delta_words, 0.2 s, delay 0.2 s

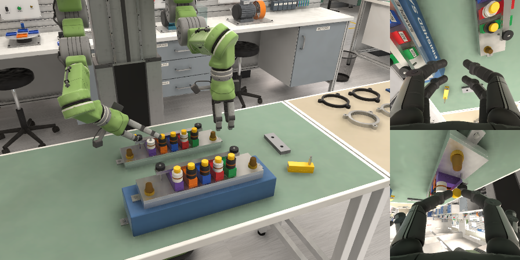R -190 566 919, 46 68 56, -77 0 63, 15, tips 19 -11 145, 18 20 147, -18 103 128, -18 -104 127. L 87 515 891, 7 100 0, -8 0 100, 29, tips 19 22 147, 18 -23 146, -18 -22 146, -18 23 147. Base. Camera 680, 0 52 85, 100 0 0

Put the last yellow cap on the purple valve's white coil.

R right 12 up 5 near 61 tipnear 8 cw 26 tipleft 12 close 15t500503499i503496499m500500500 L right 0 close 1t500500500i500500500m500500500r500500500 B500500500
